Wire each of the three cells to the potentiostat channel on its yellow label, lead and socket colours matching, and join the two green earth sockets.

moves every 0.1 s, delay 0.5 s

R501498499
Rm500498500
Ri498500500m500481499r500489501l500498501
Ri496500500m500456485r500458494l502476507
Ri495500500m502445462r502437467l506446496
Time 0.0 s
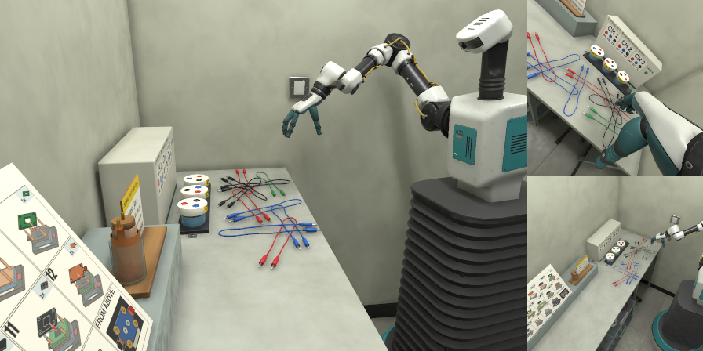C519 R528571578500600500404500473096t515488623i521606624m504606625r487607622l472604602e617502630

Rm502459456r503449447l507439468
Ri498500500m502482469r502477457l505461455
Rl501489465
Rm500499494r500500496l500500486
Rm500500495r500500498l501500497
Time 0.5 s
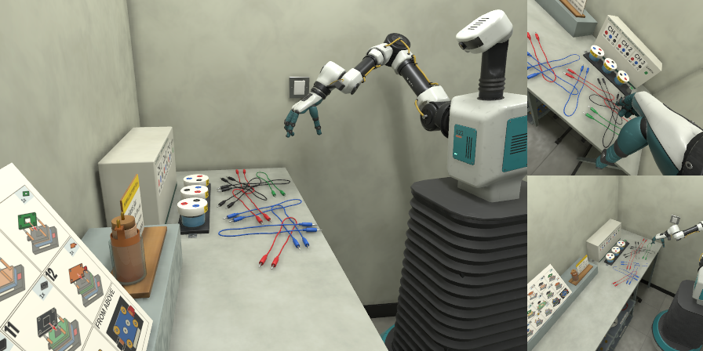C519 R528571578500600500404500473080t515488623i517606624m504561609r488563613l474577609e617502630

R501496499r500500498l501500498
R502492499r500500498e501497502
R502485499500500501500r500500498l500500498e502489502
R502480499r500500498e501481501
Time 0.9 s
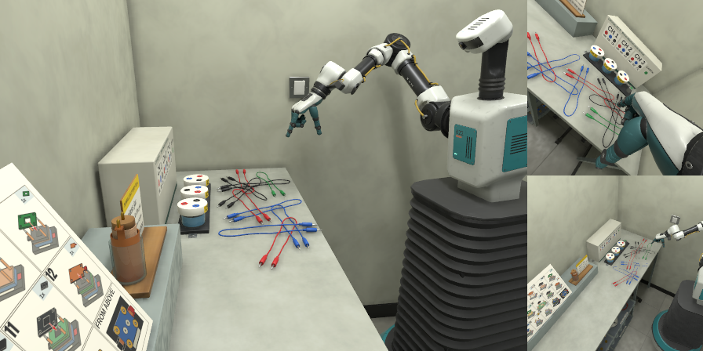C519 R528571578500600500404500473071t515488623i516605624m506543578r490540571l478538564e617502630

R502476499l500500499e501475498
R502473499l500501499e502470494
R501472499r500501499e503470493
R500474499e502472494
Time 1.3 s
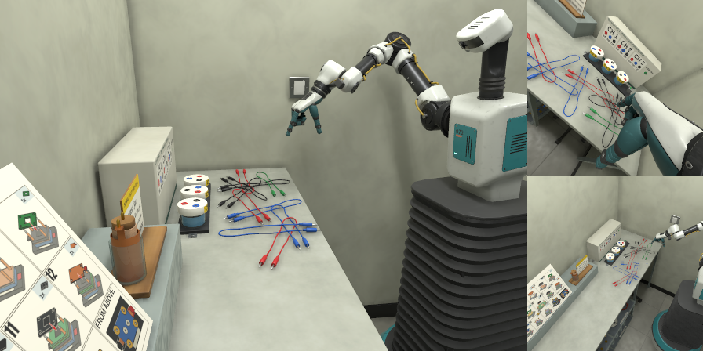C519 R528569578500600500404500473072t515488623i515605624m506543574r490539569l479538562e617501630

R500476499e501475497
R501477499e500476498
R501477499e500476498
R500478499e499478499
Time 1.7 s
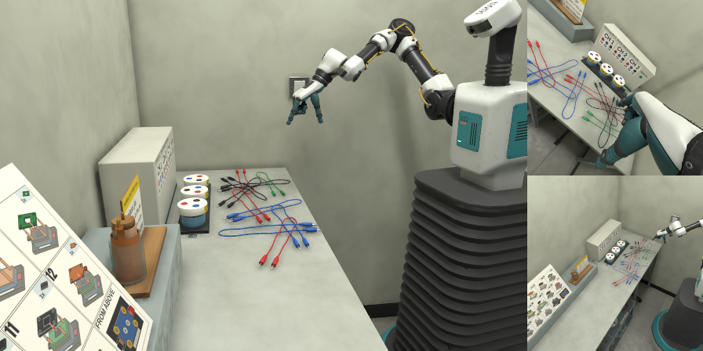C519 R529557578500600500404500473072t515488623i515605624m506543574r490540567l479539560e619486626

R500478499e499478499
R501477498e500477499
R501479498e499479500
R501479499e499479500
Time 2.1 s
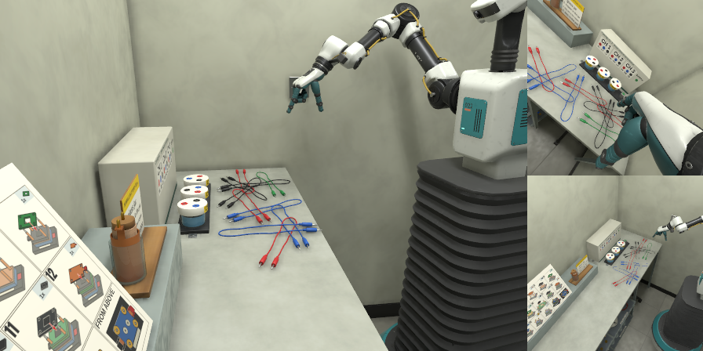C519 R529549578500600500404500473072t515488623i515605624m506543574r490540566l479539560e620477624

R500479499e499479500
R500478499e499479500
R500479499e499480501
R500479499500500500500e499480501
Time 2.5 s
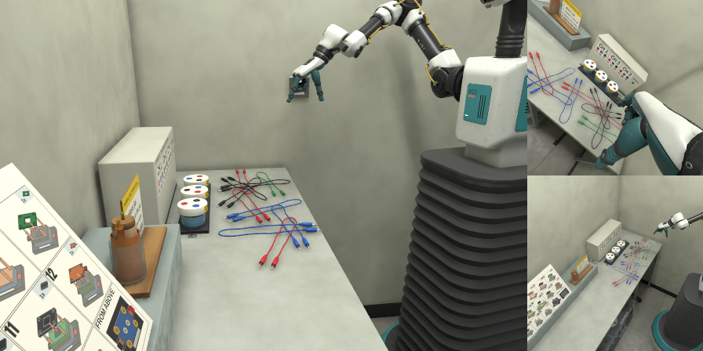C519 R529540578500600500404500473072t515488623i515605624m506543574r490540566l479539560e620466622

R501480498e499481502
R501479498e499480502
R501480499e498481503
R500482499e497483505
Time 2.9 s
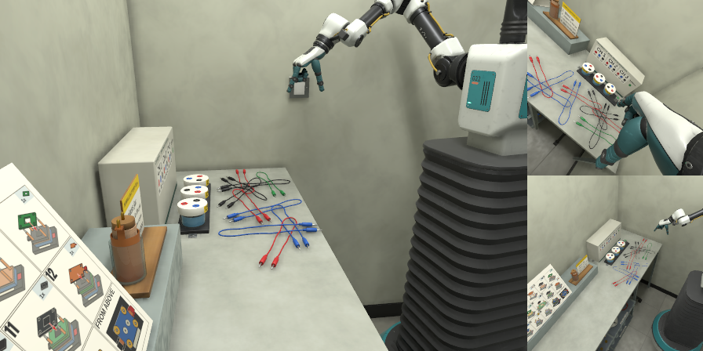C519 R528532578500600500404500473072t515488623i515605624m506543574r490540566l479539560e620456621

R500487499e497489507
R500493499e498495505
hold
hold
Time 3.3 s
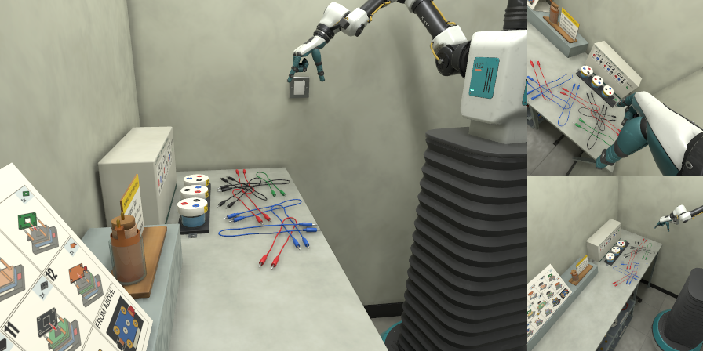C519 R528523578500600500404500473072t515488623i515605624m506543574r490540566l479539560e619445620

hold
hold
hold
B501502499
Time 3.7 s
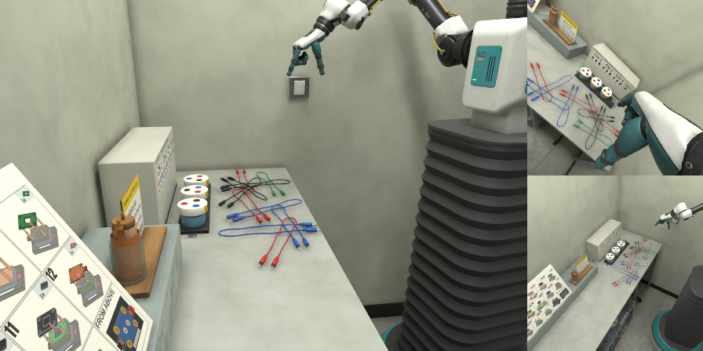C519 R528519578500600500404500473072t515488623i515605624m506543574r490540566l479539560e618441621

B502507498
B504513496
B507520494
B510528491
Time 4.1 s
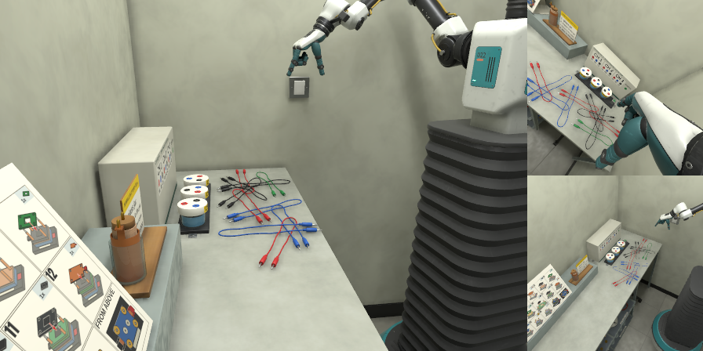C519 R528519578500600500404500473072t515488623i515605624m506543574r490540566l479539560e619441621

R500498495 B512534489
B514539487
B516545485
B517550484
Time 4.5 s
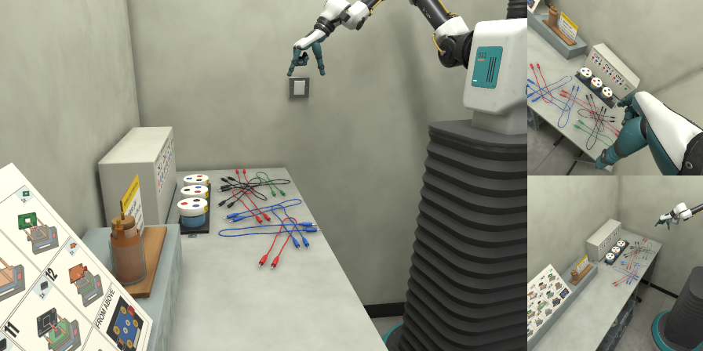C519 R529519576500600500404500474072t515488623i515605624m506543574r490540566l479539560e619441615

B519554483
B521559481
B522561480
B523565479
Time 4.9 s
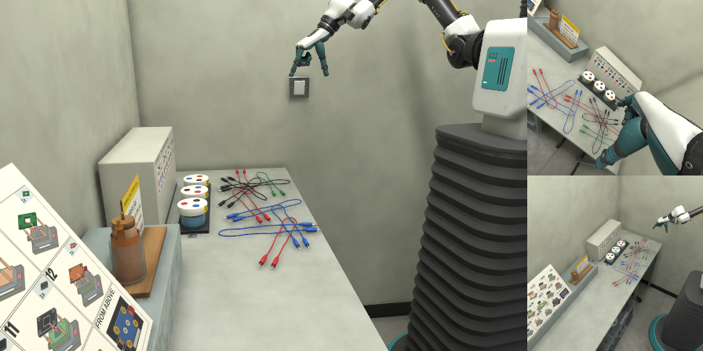C519 R529519564500600500403500477072t515488623i515605624m506543574r490540566l479539560e621441605

B524567478
B524568478
B525569478
B525570478
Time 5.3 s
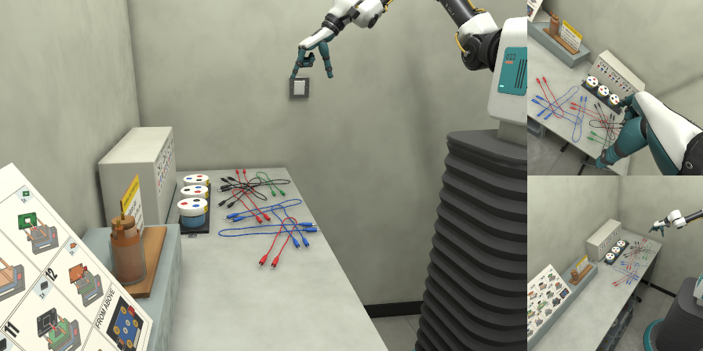C519 R530519547500600500402500482072t515488623i515605624m506543574r490540566l479539560e623441583

B524567478
B524567478
B524565479
B523563480
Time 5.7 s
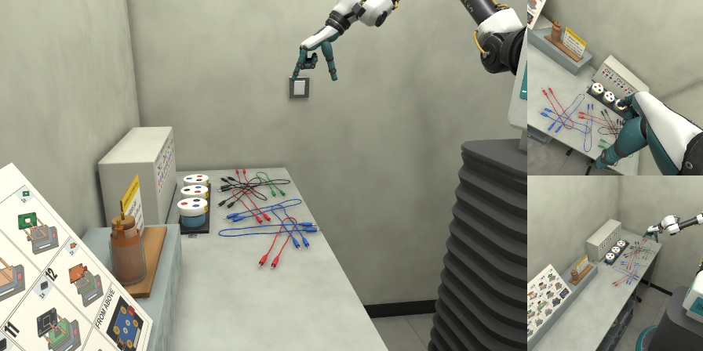C519 R528519525500600500401500488072t515488623i515605624m506543574r490540566l479539560e625441556

B521559481
B519555482
B518551484
B516547485
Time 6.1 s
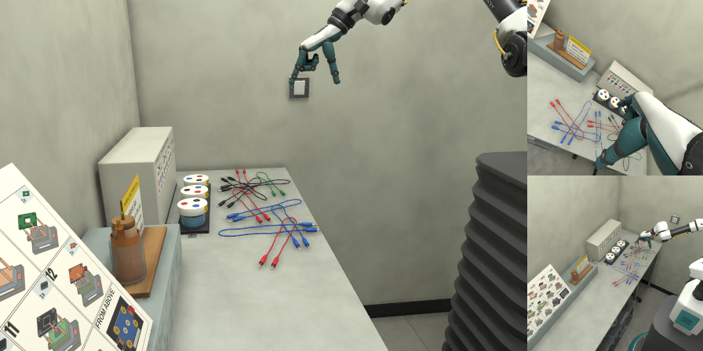C519 R526519503500600500400500495072t515488623i515605624m506543574r490540566l479539560e624442528

B514540487
B512535488
B510529490
B508522493
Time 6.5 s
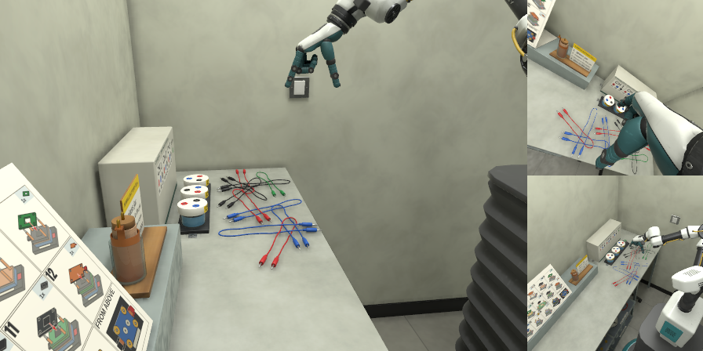C519 R522519484500600500400500501072t515488623i515605624m506543574r490540566l479539560e622442503

B505515496
B503508498
hold
hold
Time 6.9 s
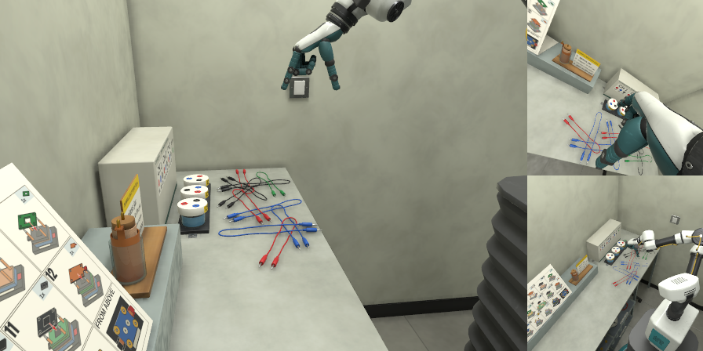C519 R519519472500600500400500504072t515488623i515605624m506543574r490540566l479539560e619442486

hold
hold
hold
hold
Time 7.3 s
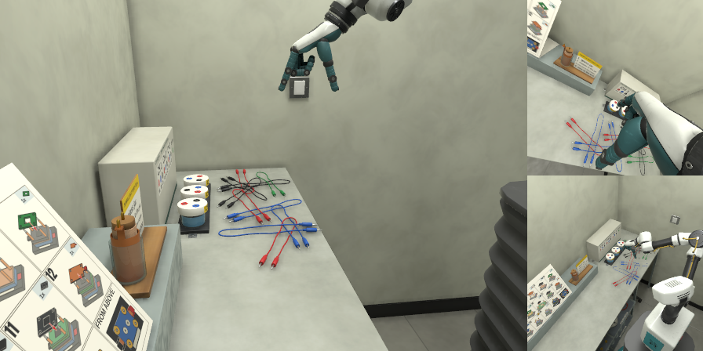C519 R518519467500600500400500506072t515488623i515605624m506543574r490540566l479539560e618442479

hold
hold
hold
hold
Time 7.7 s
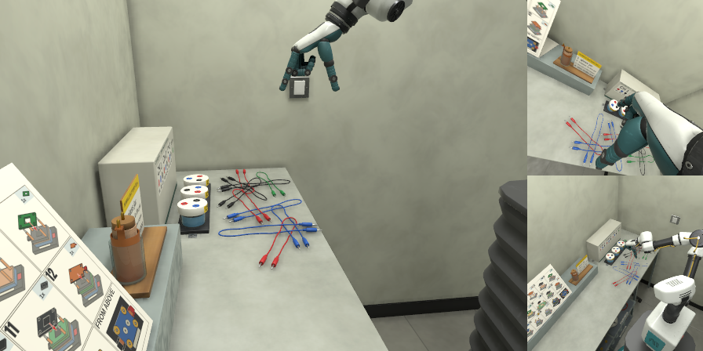C519 R519519468500600500400500506072t515488623i515605624m506543574r490540566l479539560e618442479

hold
R500498500500500501500
R499497502
R499497505500499502500
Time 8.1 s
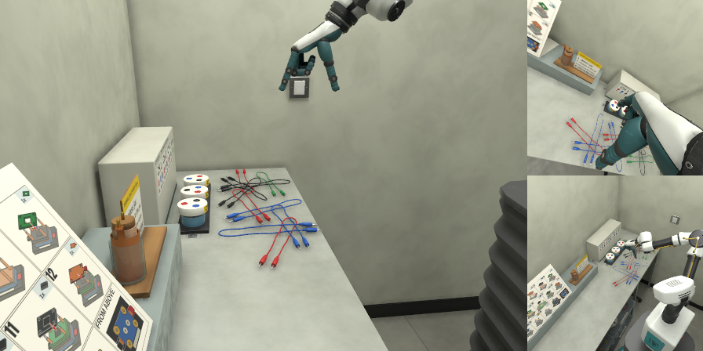C519 R518519468500600500400500505072t515488623i515605624m506543574r490540566l479539560e618442479

R499496506499499503500
R499496508499499503500
R499496510499500503500
R498497511499500504500
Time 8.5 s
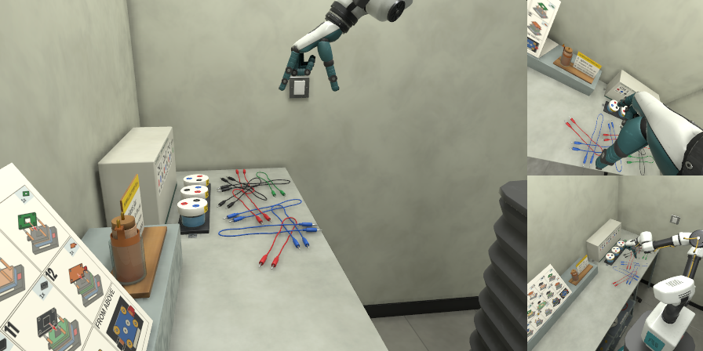C519 R518519468499600500400499506072t515488623i515605624m506543574r490540566l479539560e618442479

R498498512499499504500
R498498514499499505500
R498499515498500505500
R497500515498500505500
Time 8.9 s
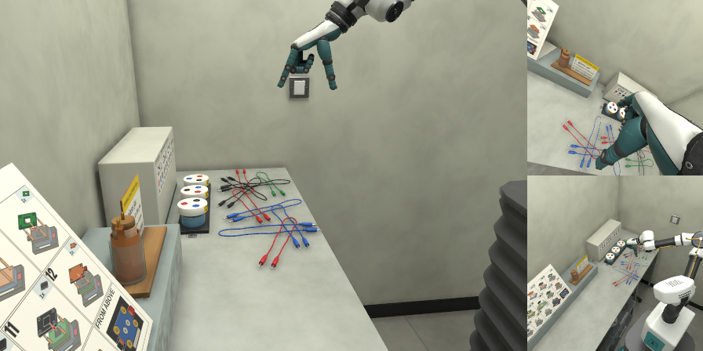C519 R518518472495600498400495504072t515488623i515605624m506543574r490540566l479539560e621448485

R497502516499500505500
R497504516499500506500
R496506516498500506500
R496508515498500506500
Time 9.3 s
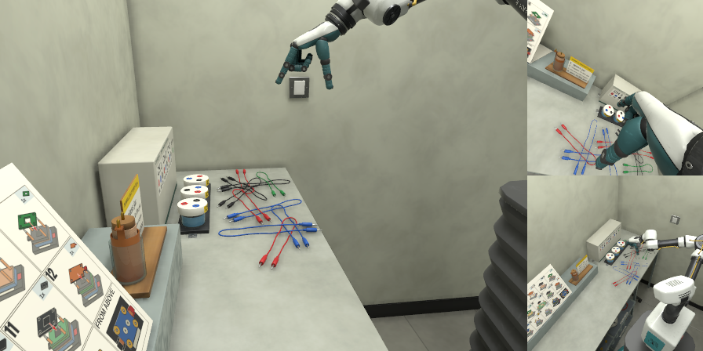C519 R516518478489599496401489504072t515488623i515605624m506543574r490540566l479539560e624456491

R495510514498500505500
R494512513498500505500
R494514511498501505500
R493516509497501505500
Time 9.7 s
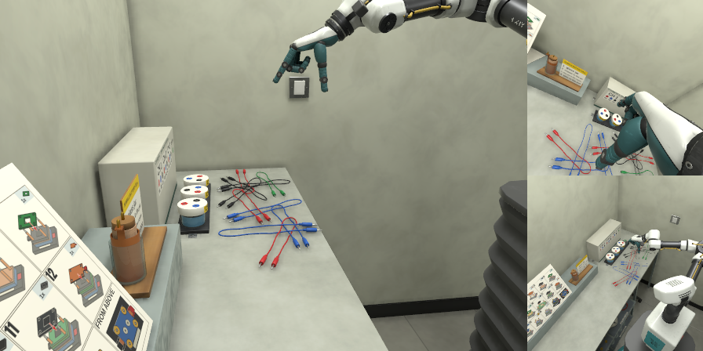C519 R515520486480598493402480504072t515488623i515605624m506543574r490540566l479539560e628475501

R492518507497501505500e493556498
R491520504498501504500e491554496
R490522500497501504500
R488519498497501503500
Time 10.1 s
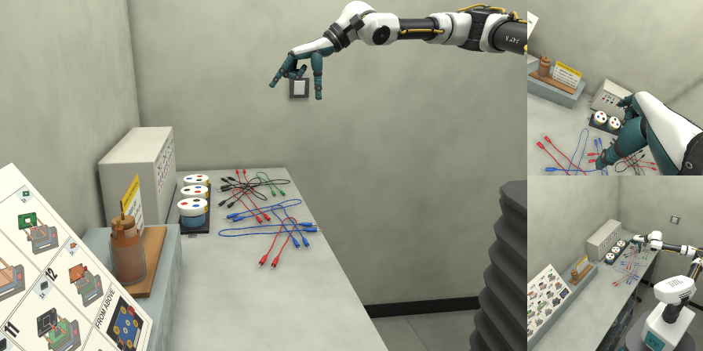C519 R512525492473596490404473505072t515488623i515605624m506543574r490540566l479539560e629495505

R488522494497500502500
R487522490497500502500
R487522488498500502500
R487522486497499502500
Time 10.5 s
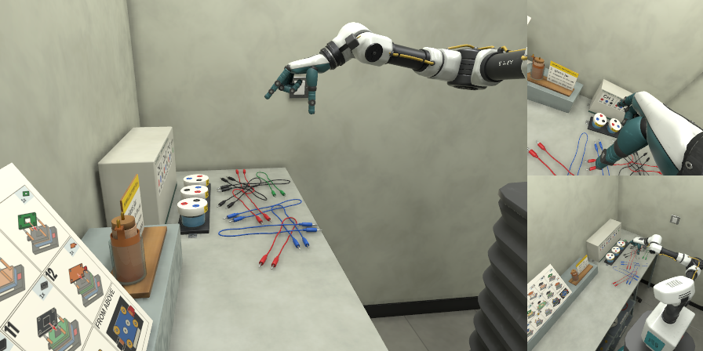C519 R509533494468594487405468507072t515488623i515605624m506543574r490540566l479539560e627512505

R487519484497499501500
R487518481497499501500
R487517479498499501500
R488516479498499500500
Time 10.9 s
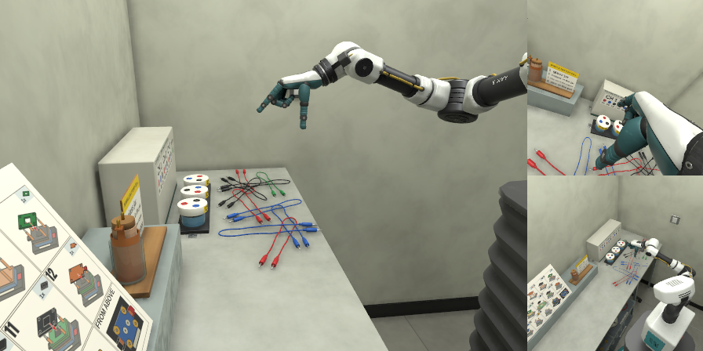C519 R503543491464592482407465509072t515488623i515605624m506543574r490540566l479539560e619537497

R489513478498499500500
R489511478498498500500
R490509479498498500500
R492508481498498500500
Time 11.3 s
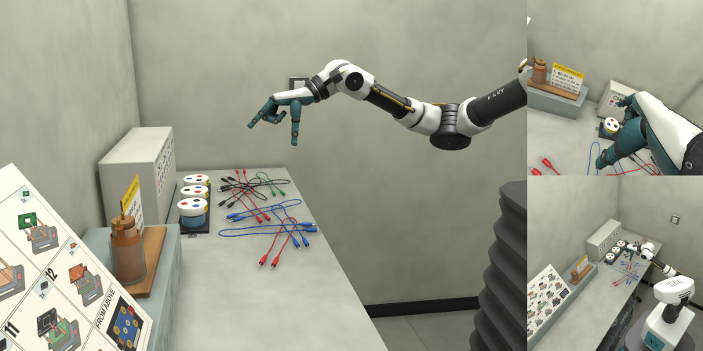C519 R498551485463590478407464509072t515488623i515605624m506543574r490540566l479539560e613547490

R493506483
R495504485499499500500
R496503487499499500500
R497502489499499500500
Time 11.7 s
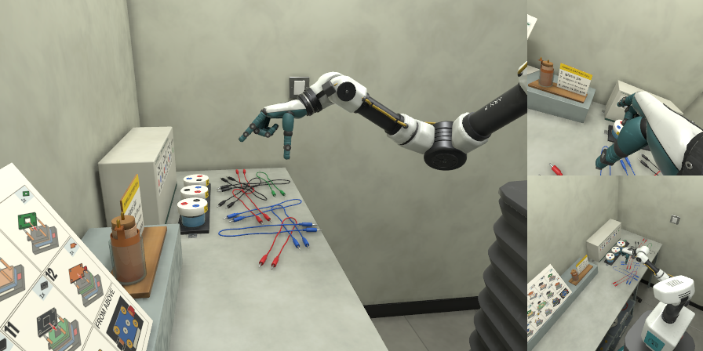C519 R493557476464590474407465508072t515488623i515605624m506543574r490540566l479539560e606557479

R498500492
hold
R500498498
hold
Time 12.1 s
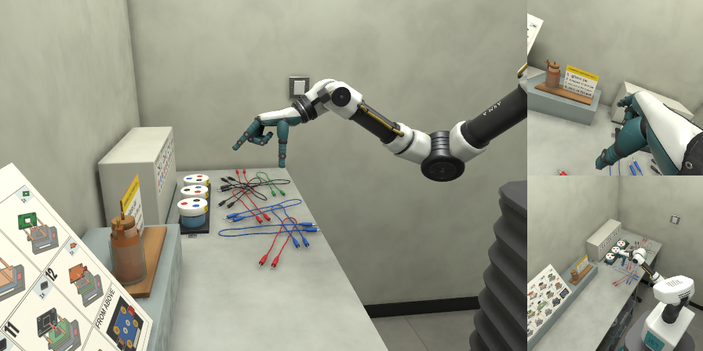C519 R490560470464589472407465507072t515488623i515605624m506543574r490540566l479539560e602561472

hold
hold
hold
R502498498
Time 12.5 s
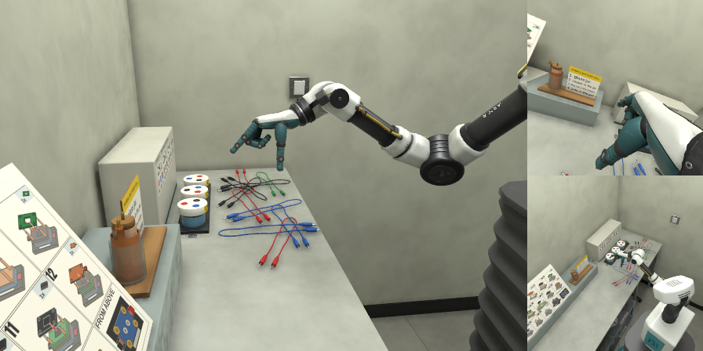C519 R489561468465589471407465507072t515488623i515605624m506543574r490540566l479539560e600563469

R502497497
hold
R501497498
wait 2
R500509498498501497500t500505501i500495501
R500522498495502494500t500512501i500489501
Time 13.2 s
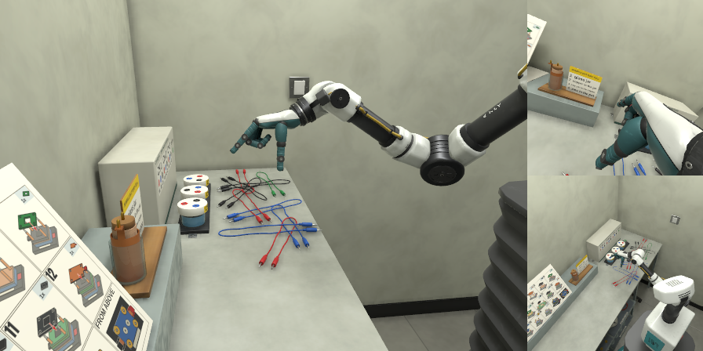C519 R489561467465589471407465507072t515488623i515605624m506543574r490540566l479539560e600563469

R499537497492503491500t500513501i500486501
R498547497491505489500t500511498i500487495
R498552496491506488500t500507497i500494497
R499553496492506488500t500505495i500497496
R500552497493507489500t500506501i500495501r500500499l500500499
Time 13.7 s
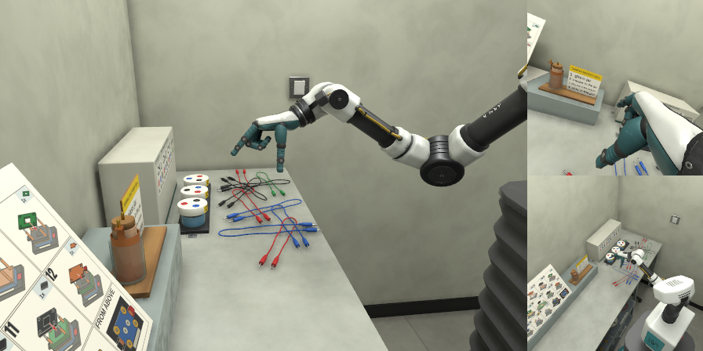C519 R489563467467589470406468508067t515491624i516602625m506543574r490540566l479539560e600563468

R500553497494507491500t500499500i500499498
R501550497496506493500t499500499
R502546498497505495500t497499497
R502532498t498500498i499502500
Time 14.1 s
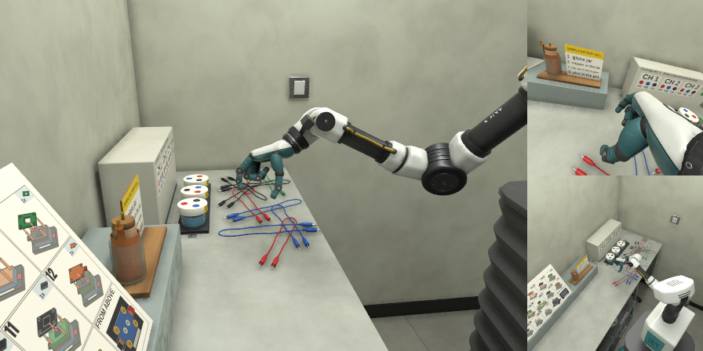C519 R489583466478589460403485518045t515505622i516587622m506543574r490540566l479539560e598566463

R501518498t501500499r500500501l501500501
R501506499
hold
hold
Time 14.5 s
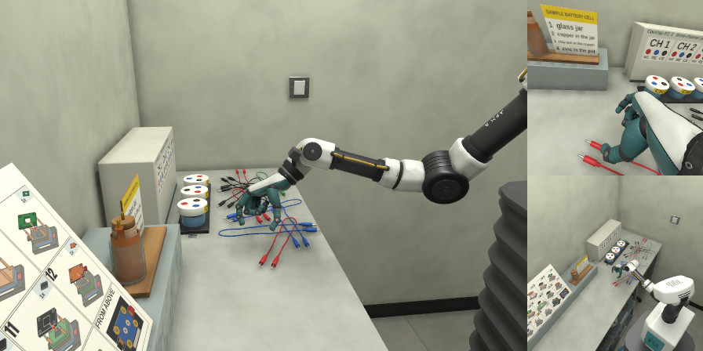C519 R489606465486587454404499528043t515507621i516586620m506543574r490540566l478539559e596569456

hold
R499503494500501500500
R497509488500502500500
R496511486500502500500
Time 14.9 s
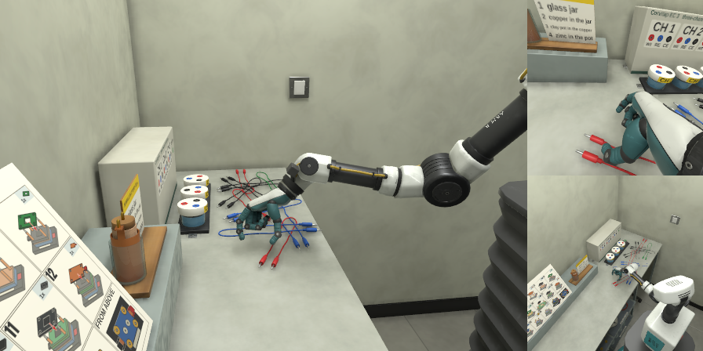C519 R489613464486587453404500529043t515507619i515587620m506543574r490540566l479539560e595570453

R496511488501502500500
R498511491
R500511494
R500509497
R501506498
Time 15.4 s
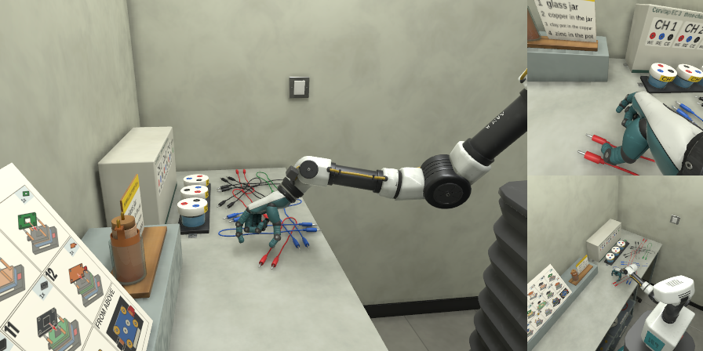C519 R488615462485587453405500530043t515507619i515587620m506543574r490540567l479539560e595570451

R506502497
R513499496
R519499494i500499500
R521499493t499499500
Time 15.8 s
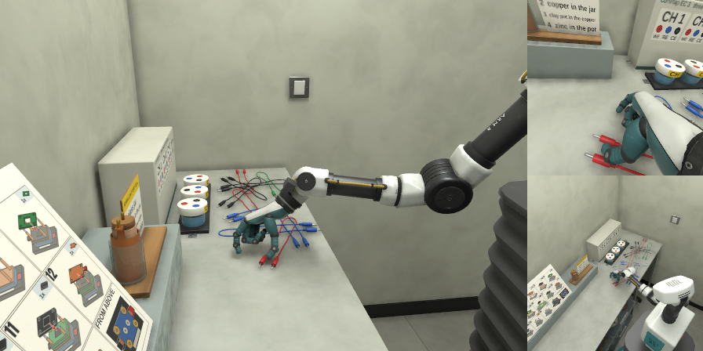C519 R487621459485588454405500532043t515507619i515587620m506543574r490540567l479539560e593571447

R520499492
R517500493t499501497i500497495
R510501495t500506499i501495500r500500499l500500499
R503502497t501517498i502484498m500500498r500500497l500500498
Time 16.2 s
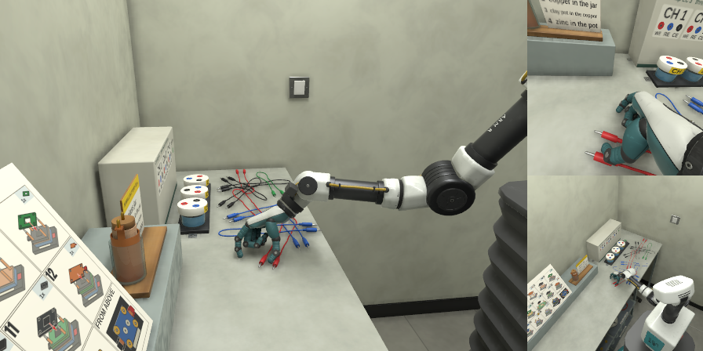C519 R490623458484588454405500532043t516507619i515587620m506543574r490540567l479539560e598574447

R497503498t502528494i503473494m500500497l500500497
R493505499t503534488i505467486m500500497r500500497
R491505499t501524491i503479490m500500497r500500497l501500497
R491503500t501511493i501492491m500500497
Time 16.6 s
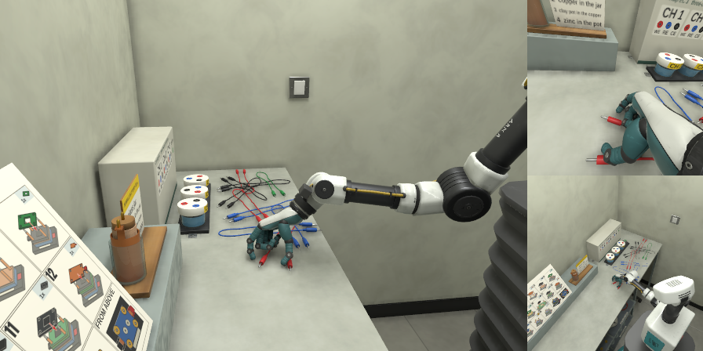C519 R497623455484588454405500532042t516508619i515585619m506543574r490540567l479539560e604576447

R493503500t500503495i500498494m500500499r500500499l501500500
R495504500t498492497i499509496m500500502r500500502l500500502
R497503499t497484499i498516499l500500503
R499501499t497482500i497517501m500500502r500500502l500500503
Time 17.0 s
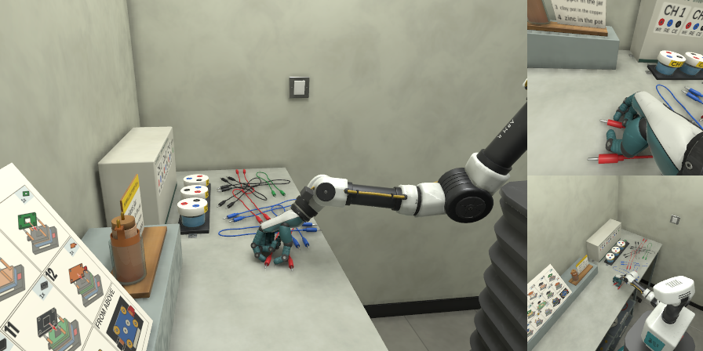C519 R496625455485588454405500532000t518536611i520557611m506543571r490540563l479539557e602576446

Rt498483500i499510501m500500503r500500502
Rt499497500i500495500m500500503r500500502
Rt500503499i501495500
Rt500504500i501495500
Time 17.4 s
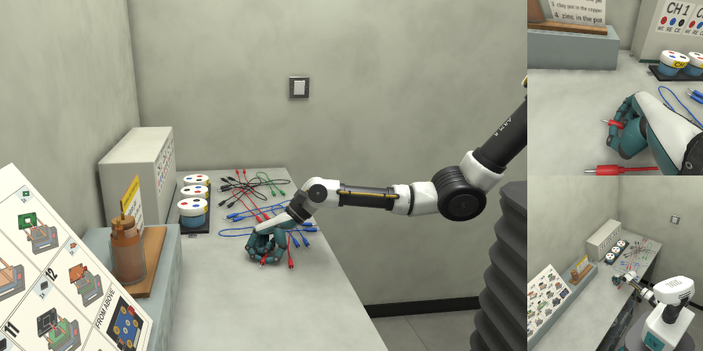C519 R493626455485588454405500532001t518536608i519559607m506543570r490540562l479539556e599575445

Rt500505500i501495500
hold
Ri500495500
Rt499503500i500495500
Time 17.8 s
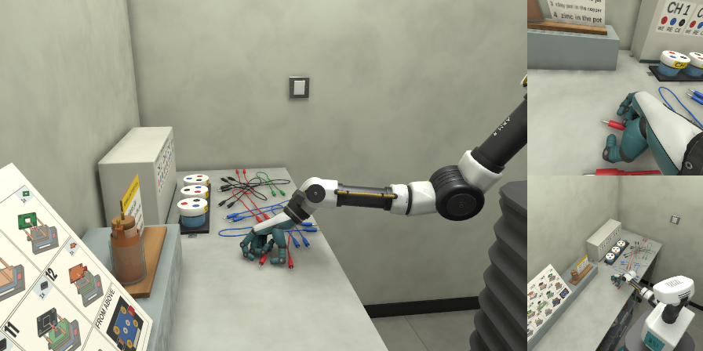C519 R492626455484588454405500532024t517519607i517573608m506543573r490540565l479539559e599574445

Ri500495500
Rt500503500i501495500
Rt500504500i501495500
Rt500504500i501495500
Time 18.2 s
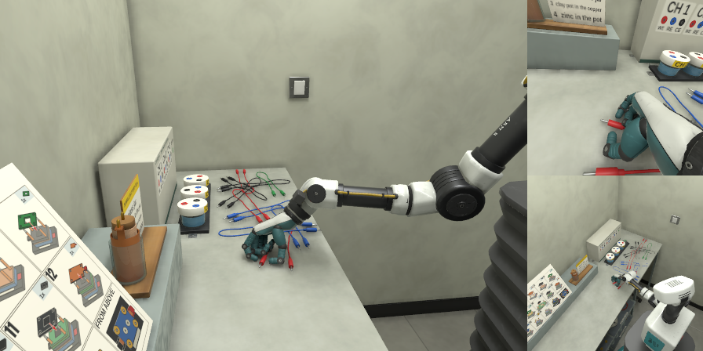C519 R492626455485588454405500532015t518525606i518566608m506543574r490540566l479539559e599574445

Rt499504500i500495500
Rt499504500i500495500
Rt500504500i499500500
Rt501508496i502492495m500500499r500501499l500500499
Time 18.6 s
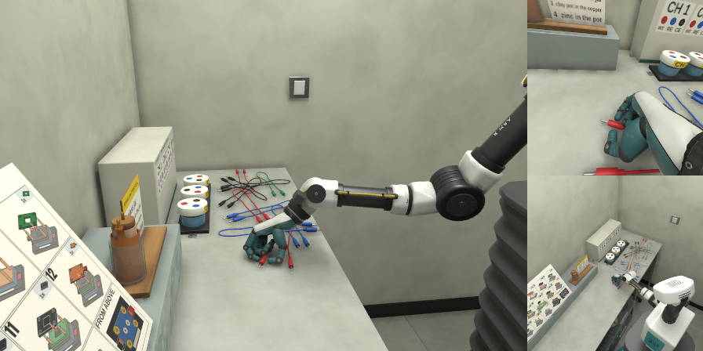C519 R492626455485588454405500532009t518528606i518561608m506543574r490540566l479539559e599574445

Rt502516491i504484489m500500497r500500497l500500497
Rt503522485i505478483
Rt502522486m500500497r500500497
Rt502523485i505478483m500500497r500500497l501501498
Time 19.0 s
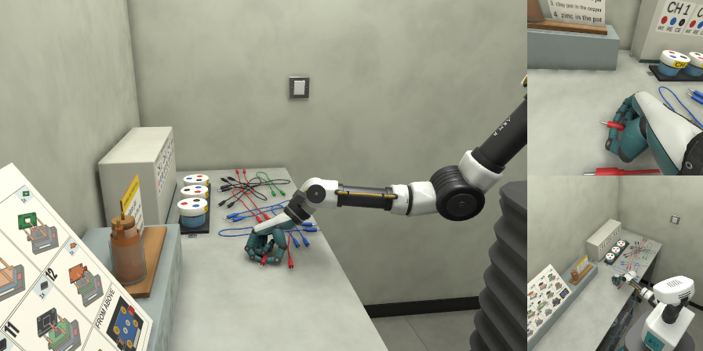C519 R492626455484588454405500532002t518532606i519555608m506543574r490540566l479539559e599574445

Rm500500497l501501498
Rm500500497r500500497l501501498
R501499499i505477482m500500497l500500498
R500494499m500500497r500501497l500500498
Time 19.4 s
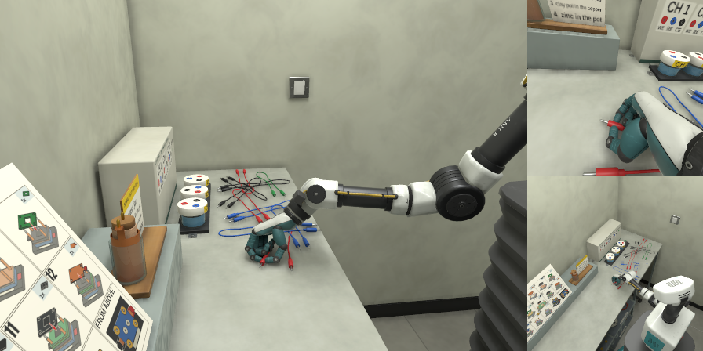C519 R492626455484588454405500532000t519534606i519555607m506543572r490540563l479539557e599575445

R500485499
R500467501502499502500t501521486i505478483m500500497l500501498
R502452506505497503500t500517490i504481487r499501498
R503445515510494506500t500512493i503485490m500501497l500501498
